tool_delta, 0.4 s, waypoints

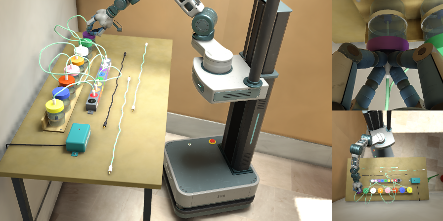R -355 925 1890, -67 73 14, -65 -49 -59, 12, tips 0 -13 154, 13 0 154, 0 18 156, -18 0 156. Base. Camera 1049, 4 61 79, 100 -6 0

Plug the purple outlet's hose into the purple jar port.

R503498503501501500488t500506498i489500495m500484492r516500492 B500500500
